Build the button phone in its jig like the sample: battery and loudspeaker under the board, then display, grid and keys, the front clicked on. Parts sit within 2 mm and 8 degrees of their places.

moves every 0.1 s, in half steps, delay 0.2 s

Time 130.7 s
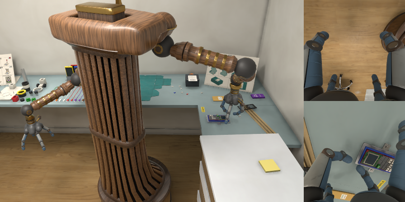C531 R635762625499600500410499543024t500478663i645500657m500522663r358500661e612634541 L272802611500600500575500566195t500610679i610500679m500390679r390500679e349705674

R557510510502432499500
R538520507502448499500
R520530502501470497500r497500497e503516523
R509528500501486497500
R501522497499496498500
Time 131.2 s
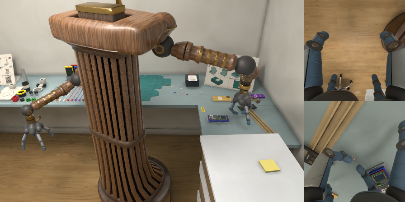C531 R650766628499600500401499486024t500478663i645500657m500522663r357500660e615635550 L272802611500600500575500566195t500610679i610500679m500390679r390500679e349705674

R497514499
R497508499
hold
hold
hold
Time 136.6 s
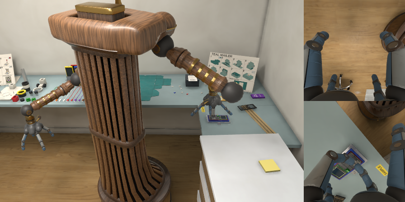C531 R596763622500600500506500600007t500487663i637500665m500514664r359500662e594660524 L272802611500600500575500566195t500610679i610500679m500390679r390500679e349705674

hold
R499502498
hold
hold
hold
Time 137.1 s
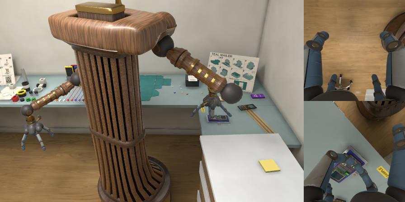C531 R595766622500600500507500600007t500487663i636500665m500514664r359500662e594661524 L272802611500600500575500566195t500610679i610500679m500390679r390500679e349705674

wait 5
R502500499
hold
R500500500
hold
hold
hold
R500500500
Rt500501499m500497497
hold
hold
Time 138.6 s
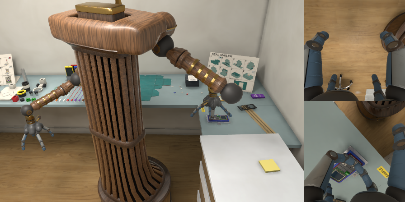C531 R596766622500600500507500600007t500487663i636500665m500514664r359500662e594661524 L272802611500600500575500566195t500610679i610500679m500390679r390500679e349705674

Rm500498498
Rt500501500m500499500
Rt500500499m500500501
Rt500499500m500501500
Rt500498500m500502500
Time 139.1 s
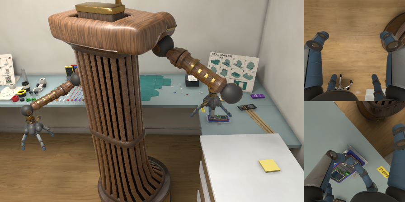C531 R596766622500600500506500600008t500487663i636500665m500514663r359500662e594661524 L272802611500600500575500566195t500610679i610500679m500390679r390500679e349705674

R500496500t500496501m500503500
R498492501t500494500i505500496m500505500r498500498
R494486507i507500495r496500497
R488482518i507500495r496500496
R474486546500496500500i506500496
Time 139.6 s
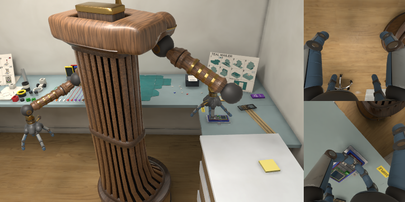C531 R596765622500600500506500600014t500483663i637500664m500517663r359500662e594661524 L272802611500600500575500566195t500610679i610500679m500390679r390500679e349705674

R459494577500494500500r497500497
R446498600499492498500
R438500612500488500500
R435500616500484500500i502500498
R435500616502484499500i502500498
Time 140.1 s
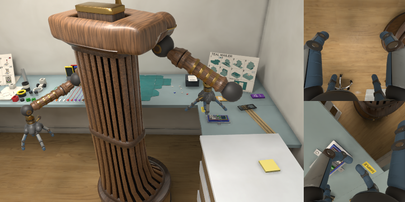C531 R587762638500600500502500600020t500480663i645500659m500519663r355500658e599666539 L272802611500600500575500566195t500610679i610500679m500390679r390500679e349705674

R434498614502480499500
R436498613502478499500e507518630
R436500613502476499500i503500497e501512633
R436500613502476499500e490510631
R436498613503478501500e480508629
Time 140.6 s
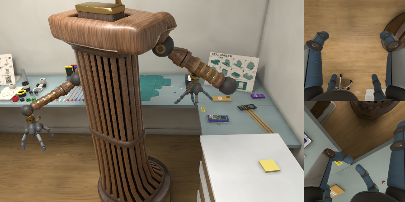C531 R570762670500600499485501599020t500480663i644500660m500519663r354500658e603675574 L272802611500600500575500566195t500610679i610500679m500390679r390500679e349705674

R437498615503480501500e475504627
R436498613503482501500e465502624
R438498612502484499500e459498621
R441502609504488498500e453494612
R446508600504492500500e450494600
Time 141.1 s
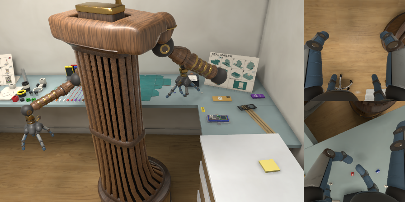C531 R553762699500600499467501594020t500480663i644500660m500519663r354500658e597676611 L272802611500600500575500566195t500610679i610500679m500390679r390500679e349705674

R462518573504494500500
R478530545
R493530518
R502524504
R505516496
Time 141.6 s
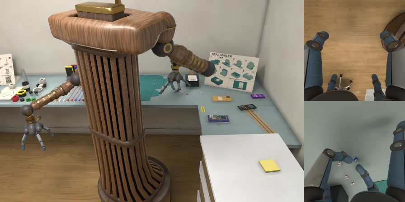C531 R538767726500600499458501591020t500480663i644500660m500519663r354500658e584676635 L272802611500600500575500566195t500610679i610500679m500390679r390500679e349705674

R503510497
hold
R501500497
R501500497
hold
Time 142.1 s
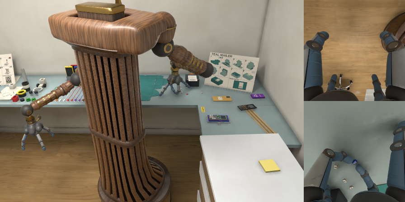C531 R538771727500600500458500591020t500480663i644500660m500519663r354500658e583678635 L272802611500600500575500566195t500610679i610500679m500390679r390500679e349705674

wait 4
R500496496
hold
hold
hold
Rt500505500i502500498m500495500
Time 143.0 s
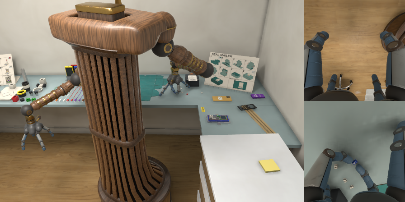C531 R538771726500600500458500591020t500480663i644500660m500519663r354500658e583678635 L272802611500600500575500566195t500610679i610500679m500390679r390500679e349705674

hold
Rt500505500m500495500
Rt500505500i503500497m500495500
Rt500505500m500495500
Rt500505500m500495500
Rt500505500m500494500
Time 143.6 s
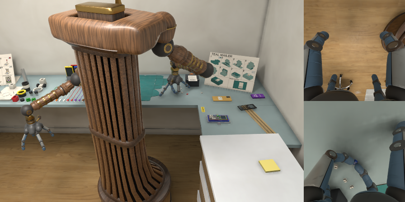C531 R538771726500600500458500591009t500486663i642500661m500514663r354500658e583678635 L272802611500600500575500566195t500610679i610500679m500390679r390500679e349705674

Rt500501499m500499499
Rt500501498i502500498m500497497r503500503
R501502497i501500499r505500505
Ri500500499r507500506
Ri501500499m500498498r504500503
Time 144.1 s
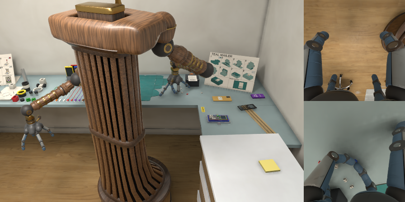C531 R539771726500600500458500591002t500489664i642500661m500511664r355500658e583678635 L272802611500600500575500566195t500610679i610500679m500390679r390500679e349705674

hold
hold
R501486497i503500498r495500496
R504472494
R517462475500506500500
